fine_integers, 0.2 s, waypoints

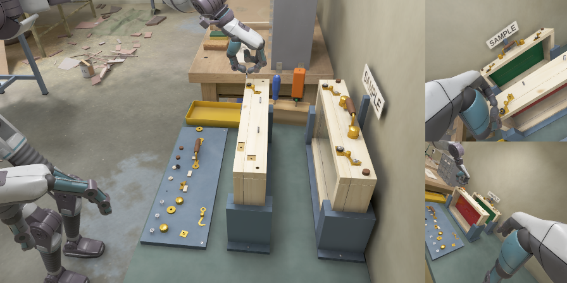R 620 -516 346, 25 15 -96, 84 46 29, 119, tips 21 -14 152, 30 130 154, 6 130 155. L 884 144 294, -1 0 -100, -100 0 1, 0, tips 24 -45 133, 27 -68 135, 9 -55 83. Base. Camera 952 -829 783, -16 77 -62, 99 15 -6
62039,-51586,34575,15090,25625,3903,11900,2131,-1358,15191,2994,12959,15360,575,13026,15451,88441,14401,29366,22176,-22130,-156,0,2375,-4537,13281,2739,-6825,13511,900,-5508,8291,0,0,0

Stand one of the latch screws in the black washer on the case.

61992,-51616,34708,15184,25561,3873,11900,2124,-1353,15192,2996,12954,15362,572,13022,15453,89035,14492,27966,22257,-22157,-19,0,2426,-4852,13159,2725,-6565,13383,899,-5509,8281,34,39,-1
